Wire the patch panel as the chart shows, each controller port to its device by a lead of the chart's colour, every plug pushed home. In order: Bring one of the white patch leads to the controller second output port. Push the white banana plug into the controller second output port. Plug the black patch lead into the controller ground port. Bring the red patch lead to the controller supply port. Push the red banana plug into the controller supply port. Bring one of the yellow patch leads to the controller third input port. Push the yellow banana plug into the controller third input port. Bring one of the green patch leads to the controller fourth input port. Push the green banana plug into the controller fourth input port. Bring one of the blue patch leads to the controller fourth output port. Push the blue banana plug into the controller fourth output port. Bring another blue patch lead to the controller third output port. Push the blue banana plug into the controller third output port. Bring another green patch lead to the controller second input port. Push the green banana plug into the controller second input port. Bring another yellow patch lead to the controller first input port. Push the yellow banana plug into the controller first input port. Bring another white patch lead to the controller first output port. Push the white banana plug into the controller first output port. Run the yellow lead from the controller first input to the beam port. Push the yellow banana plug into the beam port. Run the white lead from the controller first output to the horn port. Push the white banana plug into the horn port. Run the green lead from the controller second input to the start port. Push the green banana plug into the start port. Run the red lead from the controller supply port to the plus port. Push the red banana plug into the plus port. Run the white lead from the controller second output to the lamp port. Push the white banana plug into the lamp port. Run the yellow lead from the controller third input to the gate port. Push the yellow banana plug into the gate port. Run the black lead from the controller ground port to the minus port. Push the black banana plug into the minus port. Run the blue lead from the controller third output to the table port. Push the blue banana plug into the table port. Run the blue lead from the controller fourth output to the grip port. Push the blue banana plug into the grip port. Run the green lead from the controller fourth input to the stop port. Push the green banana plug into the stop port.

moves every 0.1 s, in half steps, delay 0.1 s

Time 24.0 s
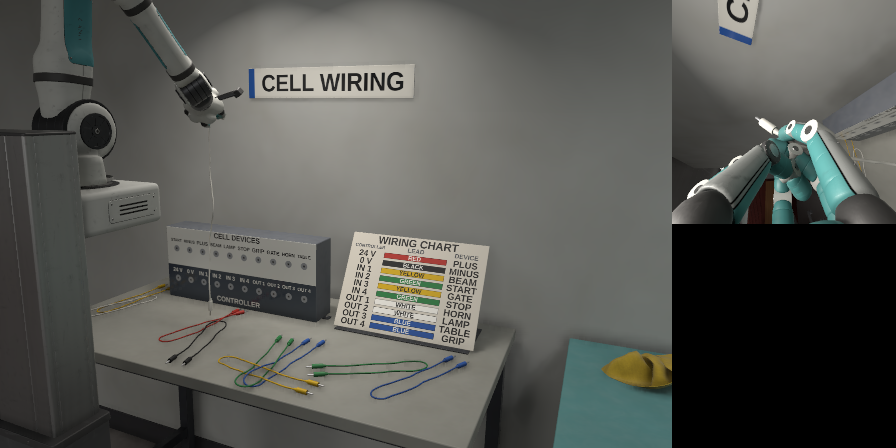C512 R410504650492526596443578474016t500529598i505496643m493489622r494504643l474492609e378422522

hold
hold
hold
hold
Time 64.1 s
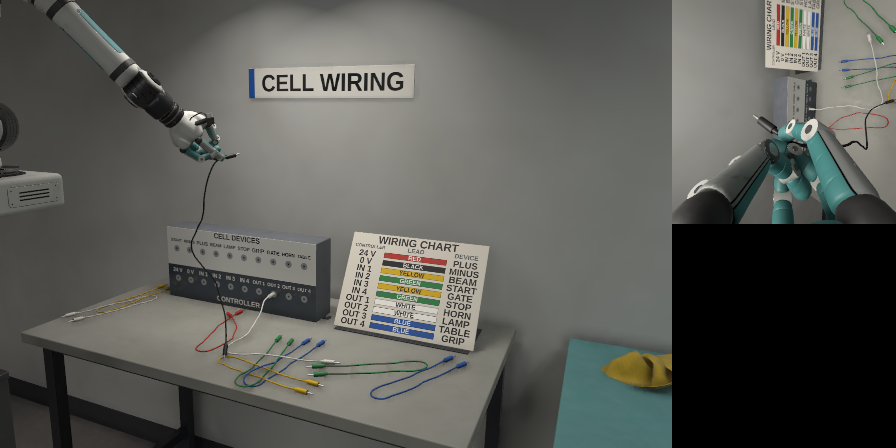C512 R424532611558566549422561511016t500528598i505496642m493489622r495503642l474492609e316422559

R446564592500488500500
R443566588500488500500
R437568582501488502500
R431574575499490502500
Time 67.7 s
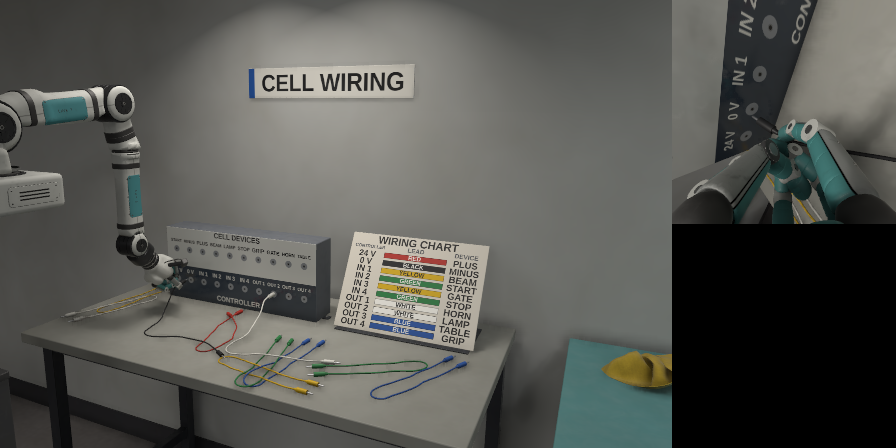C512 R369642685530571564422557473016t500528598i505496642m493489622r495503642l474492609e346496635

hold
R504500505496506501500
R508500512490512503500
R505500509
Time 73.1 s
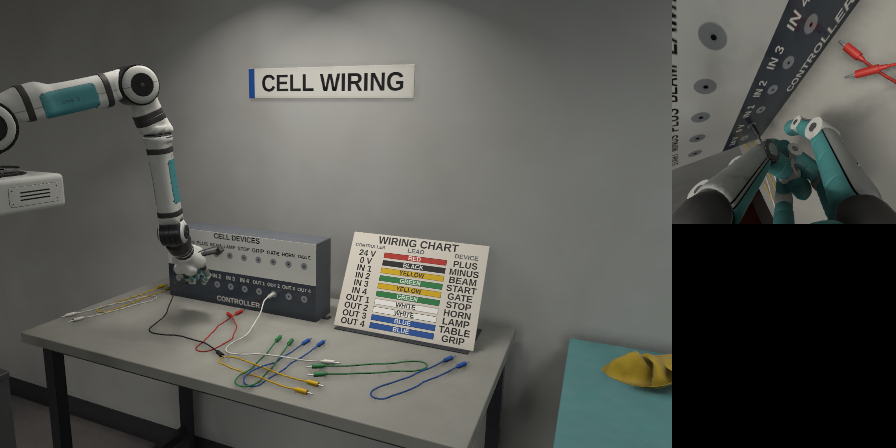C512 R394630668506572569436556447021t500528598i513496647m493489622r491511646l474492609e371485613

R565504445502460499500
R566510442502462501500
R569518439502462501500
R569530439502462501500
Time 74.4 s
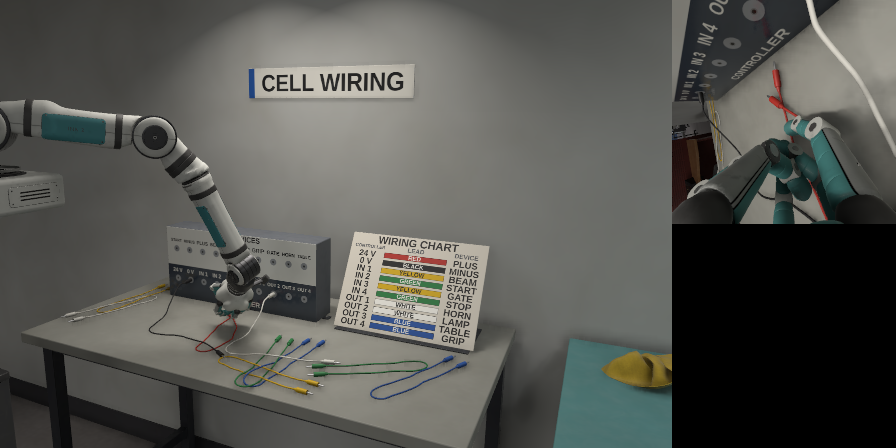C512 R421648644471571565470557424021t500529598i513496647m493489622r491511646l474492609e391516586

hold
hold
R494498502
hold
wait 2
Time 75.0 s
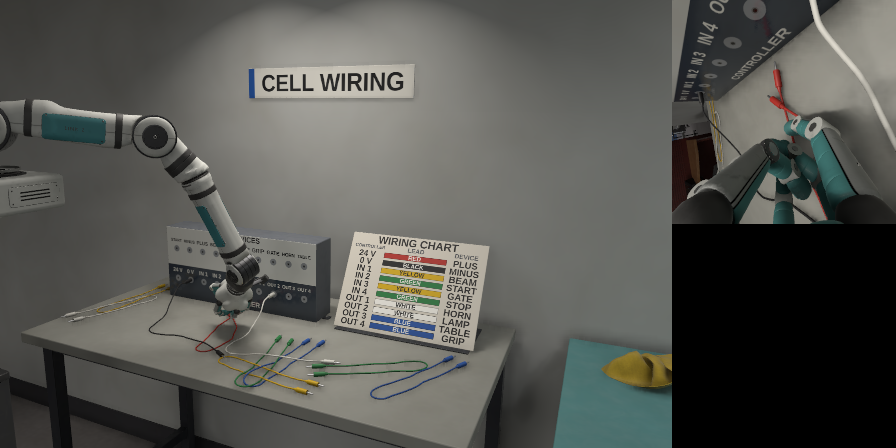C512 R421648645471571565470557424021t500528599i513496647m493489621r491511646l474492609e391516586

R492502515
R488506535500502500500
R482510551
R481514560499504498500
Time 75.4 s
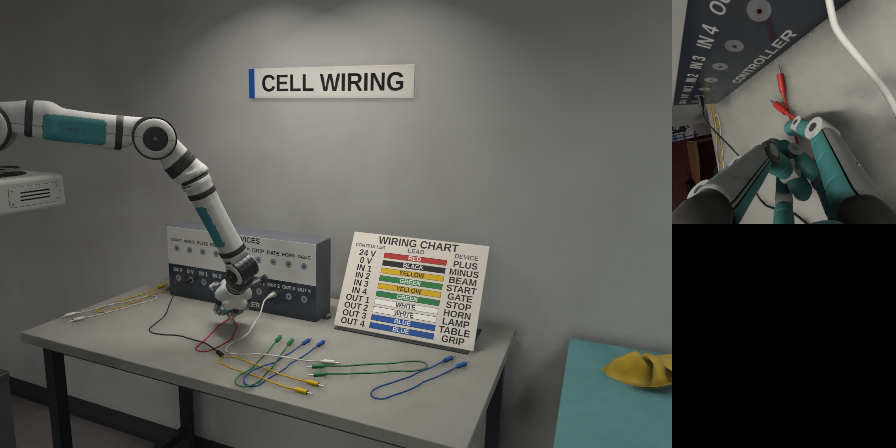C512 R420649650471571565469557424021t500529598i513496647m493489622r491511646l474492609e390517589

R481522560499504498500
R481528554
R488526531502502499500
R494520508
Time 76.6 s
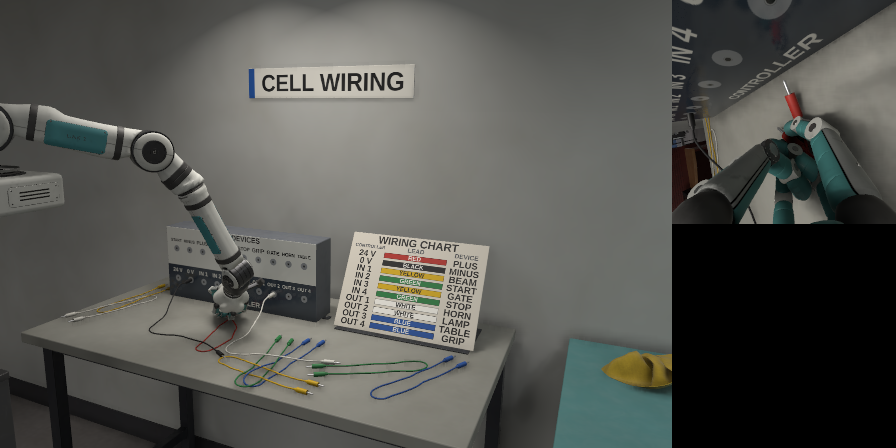C512 R416656662473571566468558425021t500528598i513496647m493489622r492511647l474492609e385525597

Rr503504500
Ri490505495r509490492
Ri488505492r508489492
Rr507490493
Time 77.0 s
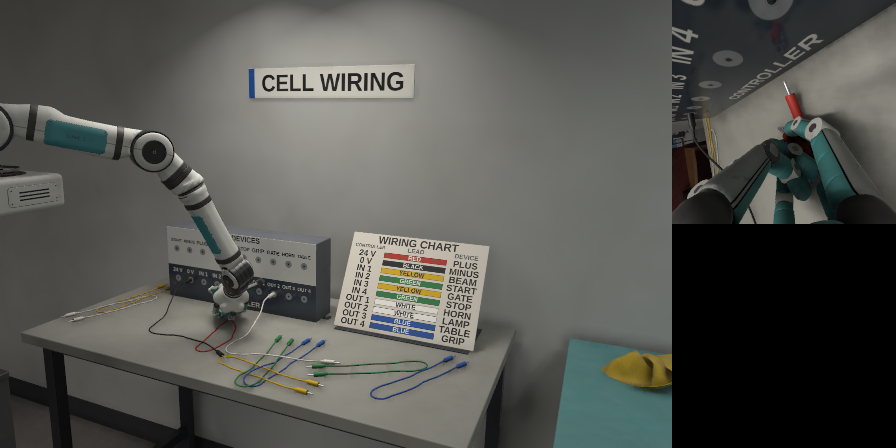C512 R416657663473571566468558425019t500529598i511496646m493489622r493509646l474492609e385526597

Ri492506494r507493495
Ri495506496
Rr509495495
Ri496506497r509494494
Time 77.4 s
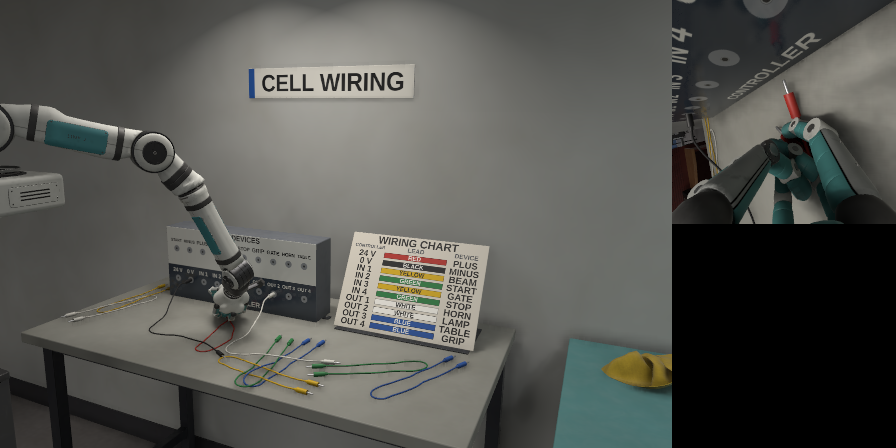C512 R416657662473571566468557425020t500529598i510496645m493489622r491508646l474492609e385526597

Ri495505497
hold
hold
hold
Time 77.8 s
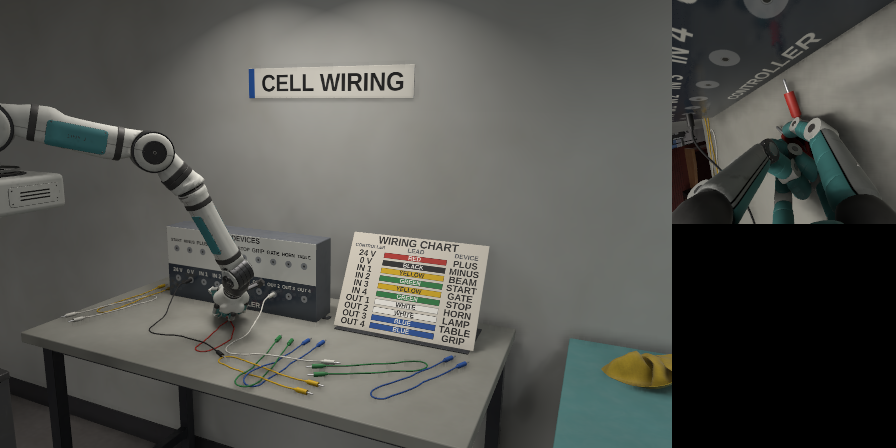C512 R416657662473571566468557425019t500528598i511496645m493489622r492508646l474492609e385526597

R490498507
R480498517
R469498528
R464498534
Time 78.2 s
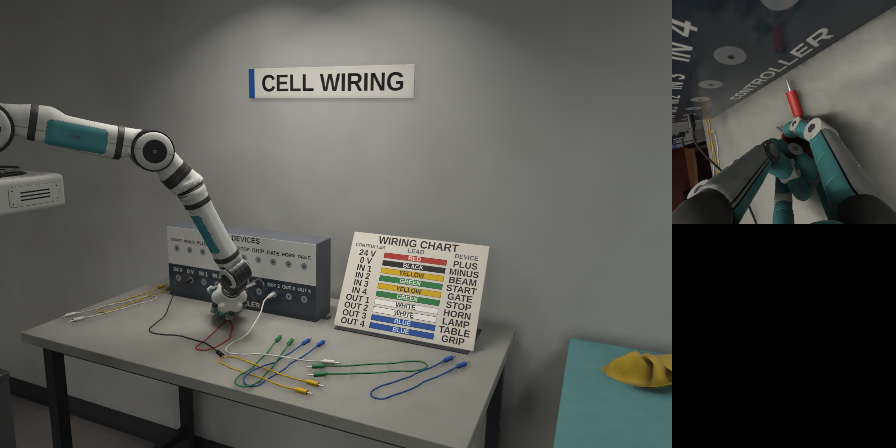C512 R413657665473571566468557425019t500529598i511496646m493489622r492508646l474492609e384525598

R468498531
R475498522
hold
R494498502
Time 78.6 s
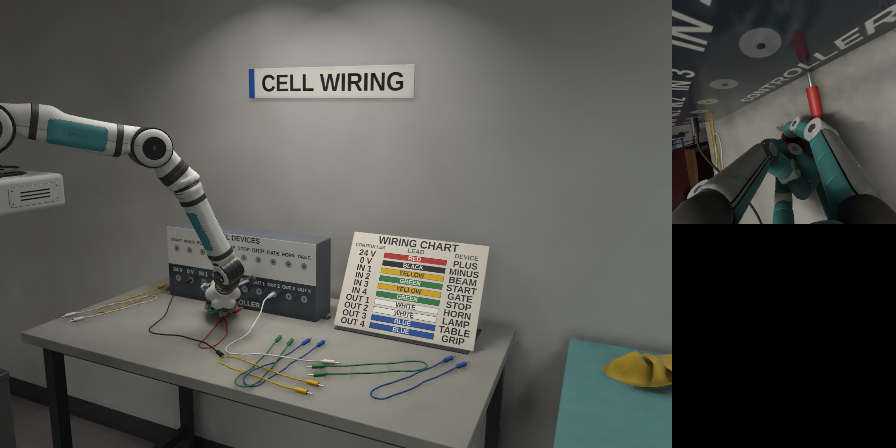C512 R407657671473571565468557425019t500528599i511496646m493489621r492508645l474492609e382524603

hold
hold
Ri506498500r496505500
hold
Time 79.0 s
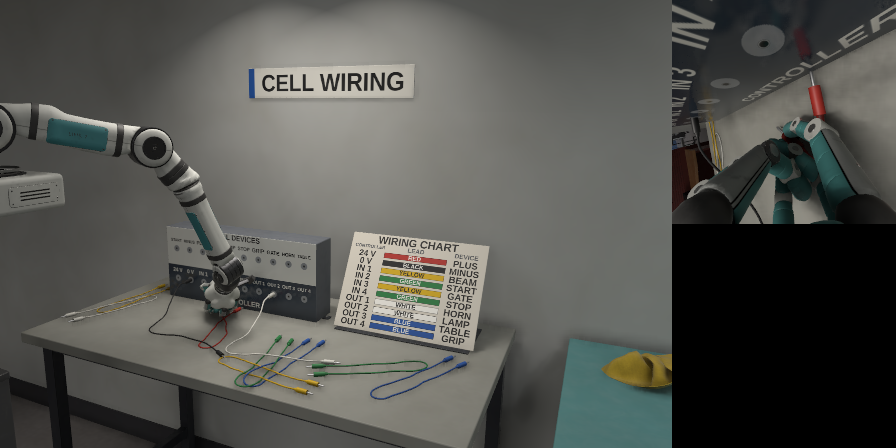C512 R407656671473571565468557425019t500529598i511497646m493489622r492508645l474492609e382523603

Ri506498500r496505500
Ri506498500r496505500
Ri506498500r496505500
Ri506499500r498504500
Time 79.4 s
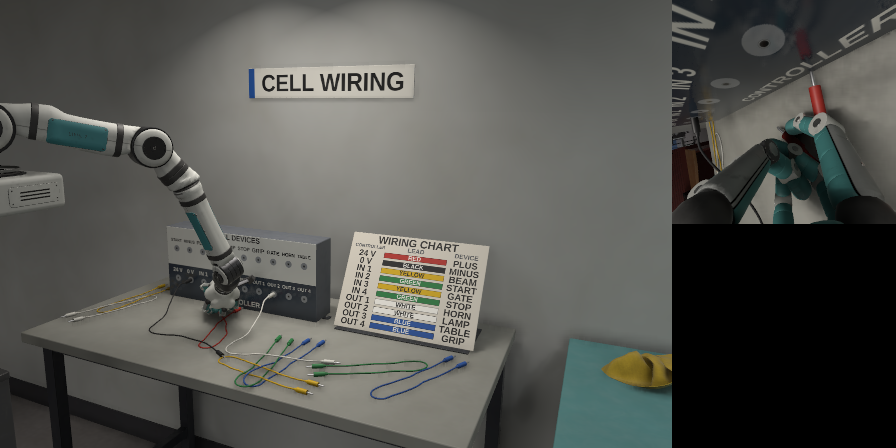C512 R407656671473571565468557425024t500528598i517494645m493489622r488514645l474492609e382523603

Ri508499501r499502500
Ri508500502
Ri507501504r500502500
Ri502503502r500501500
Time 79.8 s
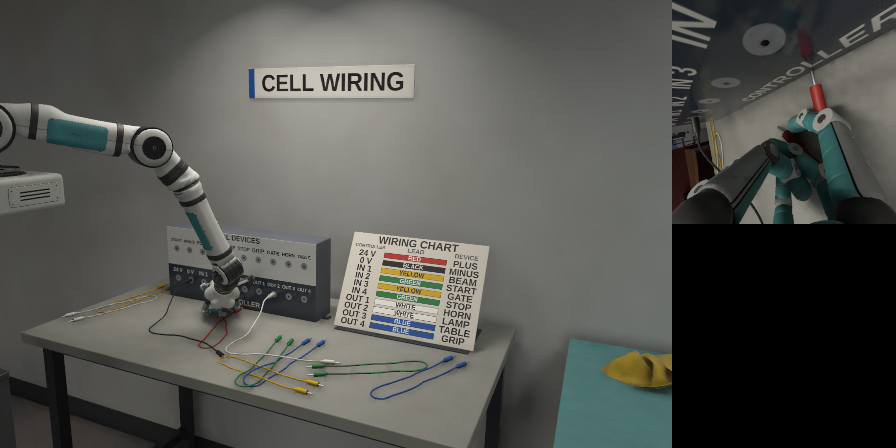C512 R407656671473571566468557425026t500529598i521493644m493489622r487516645l474492609e382523603

Ri497504501
Ri496505500r500499500
R498500499i495505500
R498496499i497504501
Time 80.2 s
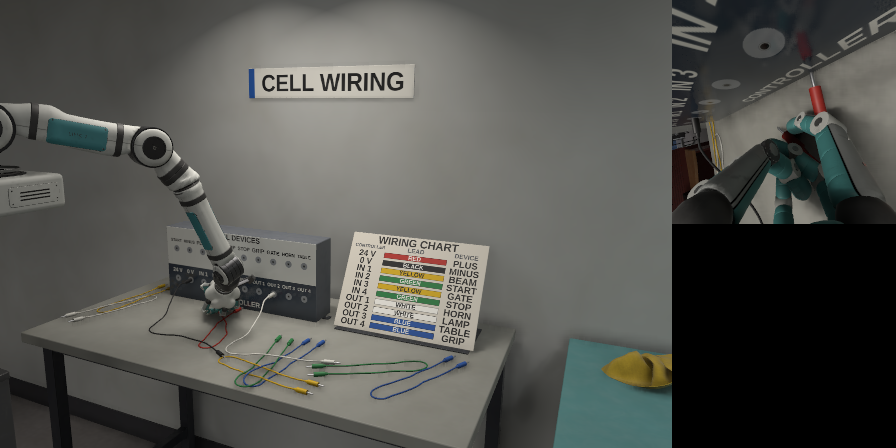C512 R408656671473571566468558425026t500528598i517495645m493489622r487517645l474492609e382523603

R498490494498498501500i501502501
R510492478500490500500i506498502
R524496461500482500500i505496501r500500501
R523502459500486500500r501500501
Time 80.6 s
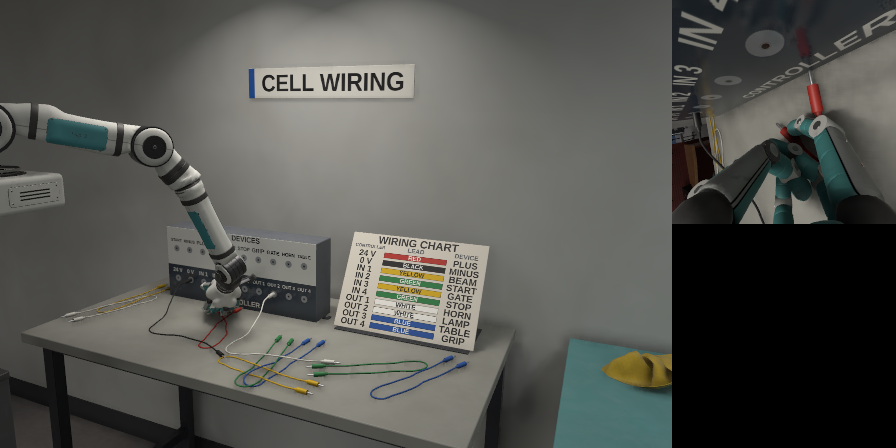C512 R410655667469571563473557423026t500529598i519496647m493489622r487517645l474492609e383524600

R514502471i501498500r501500501
R505506484
R501508496
R498508499r501500501
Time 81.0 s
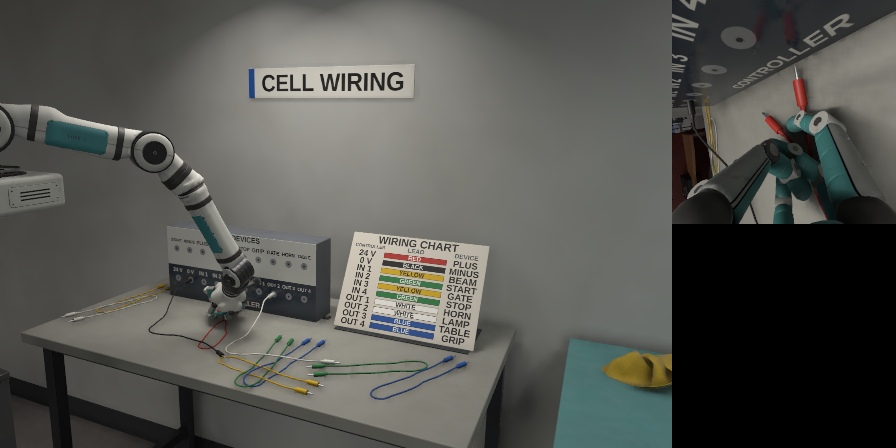C512 R412656663467571563475557422025t500528598i518492646m493489622r486515646l474492609e384526598

R498508499i503503501r503502502
Ri505505502r505504502
Ri508508503r507507502
Rr506510503
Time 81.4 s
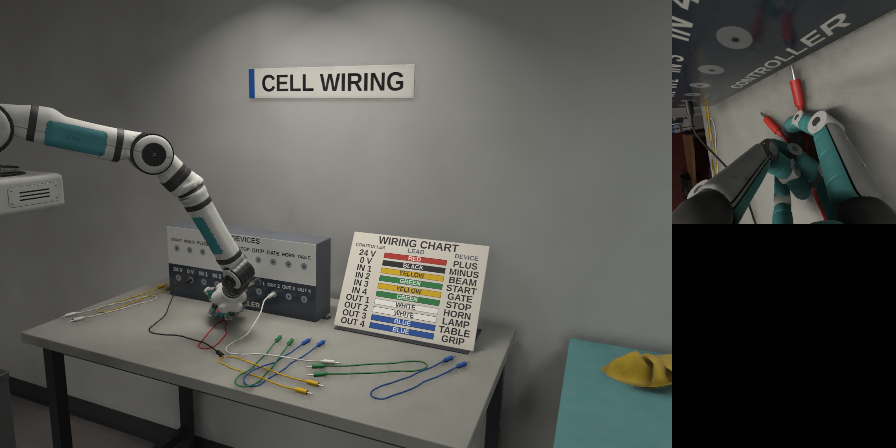C512 R412657663467571563475557422024t500528598i517492646m493489622r487513646l474492609e384527597

Ri510508503r505511503
R496508499
hold
hold
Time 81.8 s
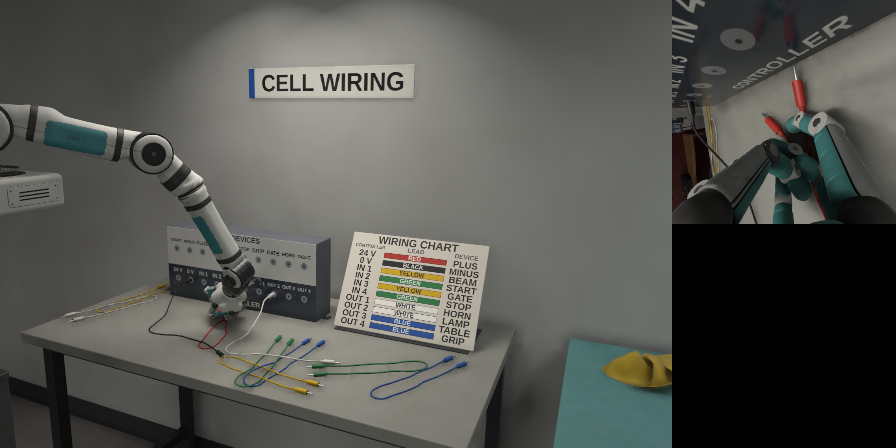C512 R412656663467570563475558422024t500529598i517493646m493489622r488514647l474492609e384527598

R496488499
R495470497
R494478495500508500500i499497499r497499499
R491498492500514500500
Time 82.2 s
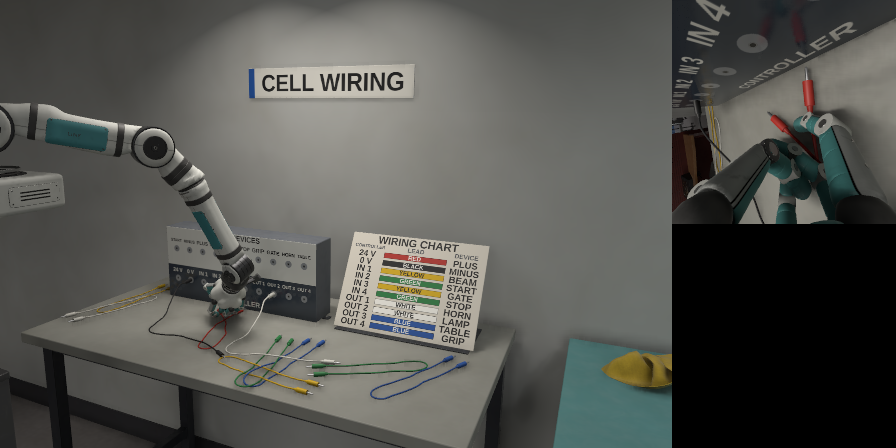C512 R412653663468571563474557422028t500528599i525499648m493489621r492523649l474492609e385523598

R489514493500510500500i494495498r497495498
R495520497
R498520501i499500500
R498512501
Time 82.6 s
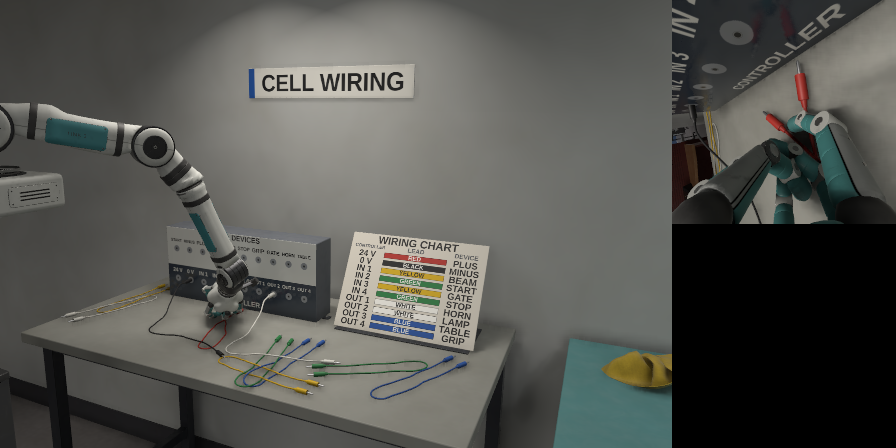C512 R411656662471571565469557424025t500529598i518493646m493489622r488515646l474492609e385523598

R498508499i503502502
Ri506503503r503506502
Ri507505503r505509503
Ri510507504r506510503
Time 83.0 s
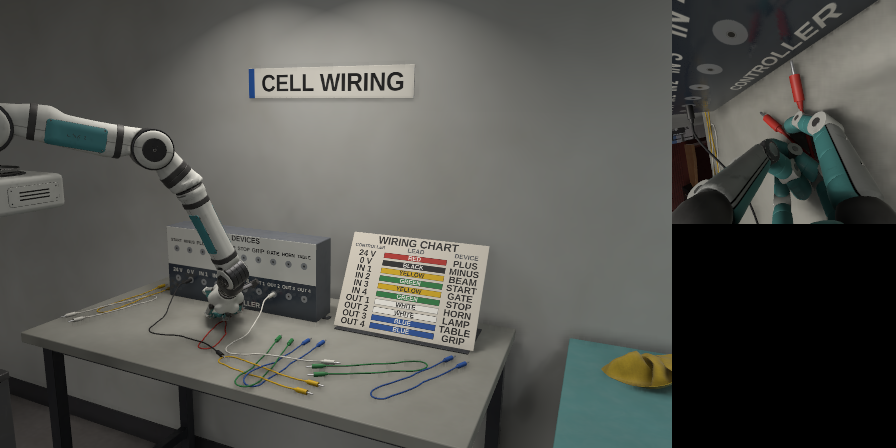C512 R411657662471570565469557424025t500528598i516492645m493489622r486513646l474492609e385524598

Ri512507504r505510503
Ri514507504r505511503
hold
hold
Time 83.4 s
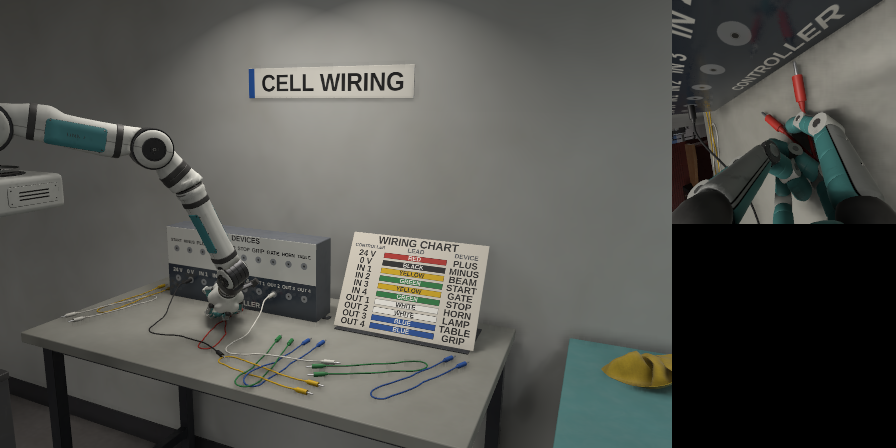C512 R411656662471570565469558424024t500529598i517494646m493489622r488515647l474492609e385524598

hold
Ri491503497r506493497
Ri490504496r507492496
hold
Ri498502499r502499500
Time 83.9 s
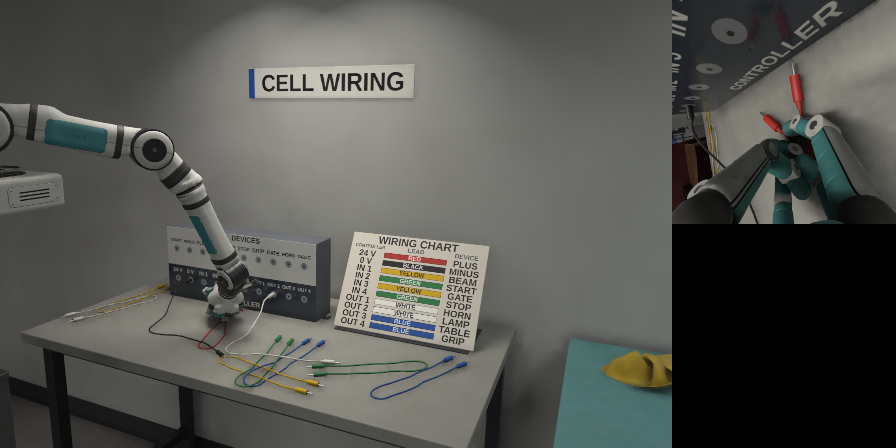C512 R411657662471571565469557424019t500528598i510495644m493489622r492508644l474492609e385524598

Ri503498502r497503503
Ri504497503r496504504
Ri504497503r495504504
hold
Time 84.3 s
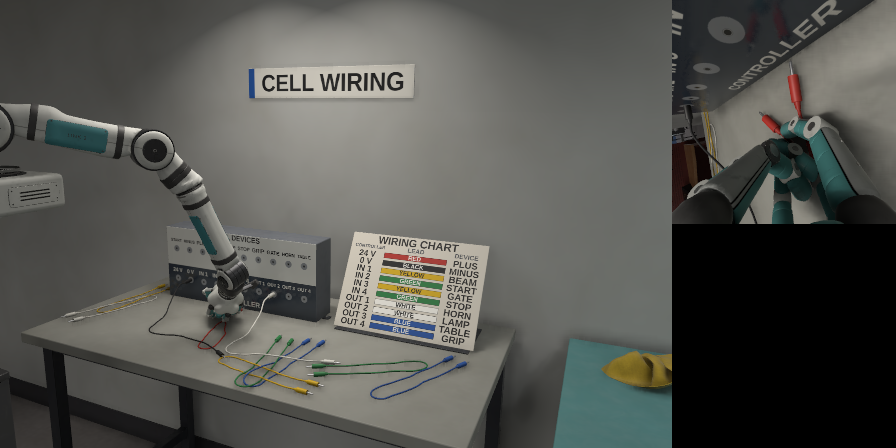C512 R411657662471571565469557424019t500529598i510494644m493489622r491507645l474492609e385525598

hold
hold
Ri489508492r512492492
hold
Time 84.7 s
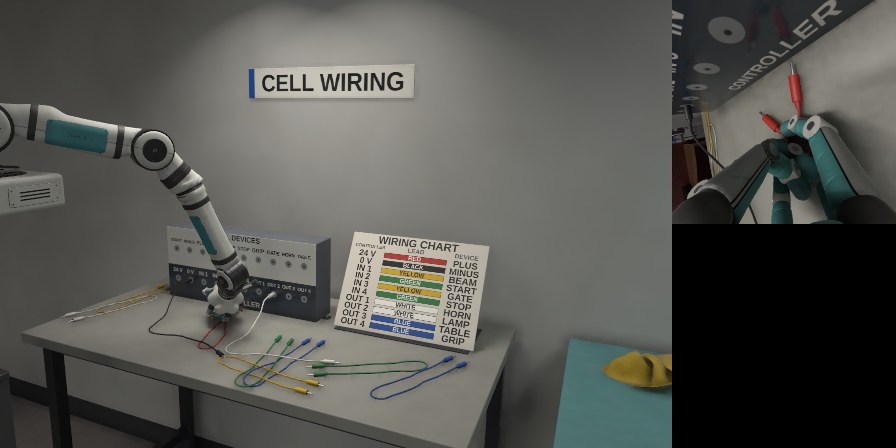C512 R411657662471571565469557424020t500528598i510493645m493489622r489507645l474492609e385525598

hold
hold
hold
hold
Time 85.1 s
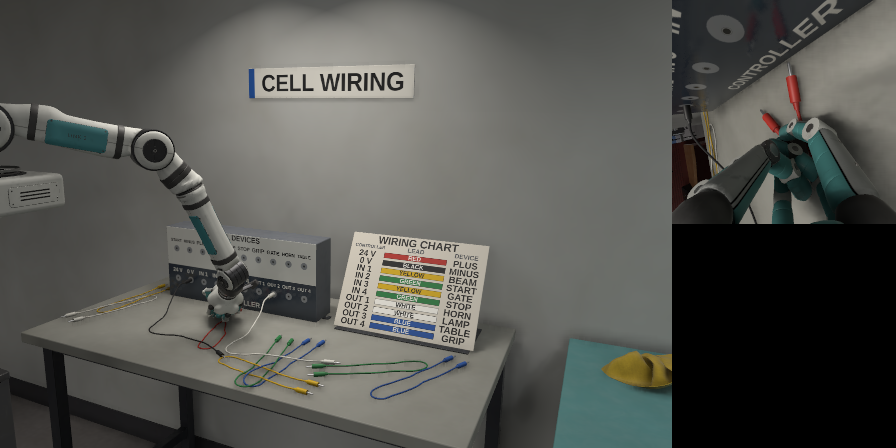C512 R411658662471571564469557424016t500528598i506496642m493489622r494504643l474492609e384525598

hold
hold
hold
R498480499500500500500
R499458496
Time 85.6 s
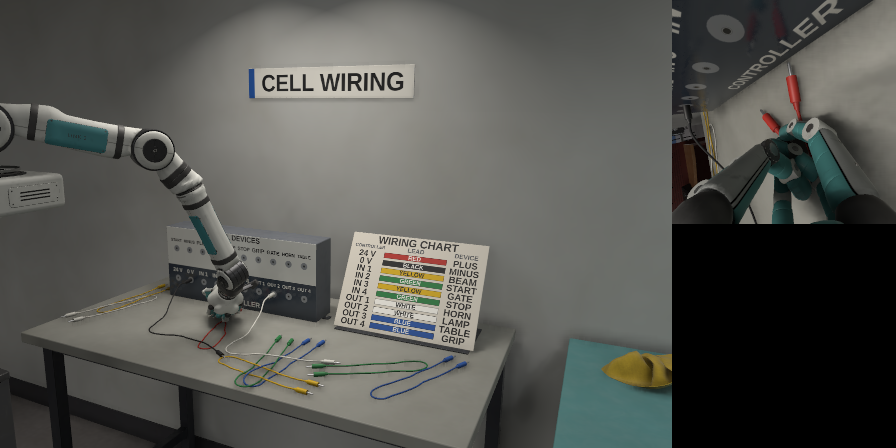C512 R411657662471571564470557424016t500528598i506496642m493489622r494504643l474492609e384525598

R506434492502508501500r507495495
R510416486507516502500
R518398478511526503500
R523390472514534504500
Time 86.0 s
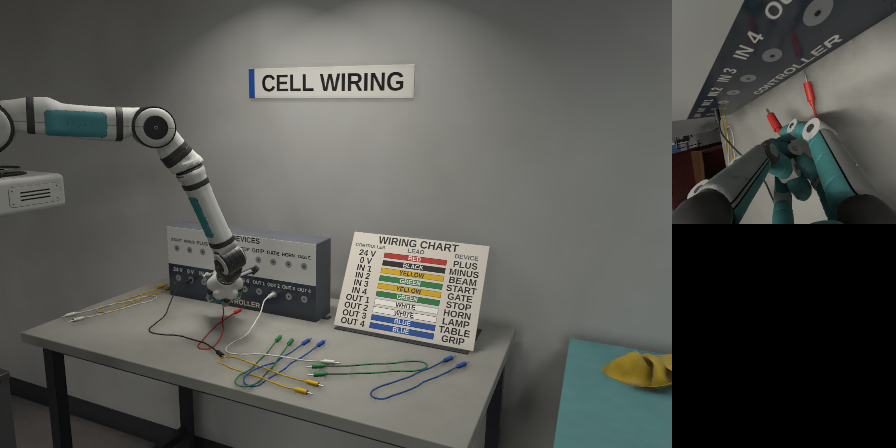C512 R414639659479568570460560430016t500528598i507496642m493489622r494504643l474492609e387505595

R526388469516542504500
R526388469518544503500
R525388467519548500500
R526390469518550499500
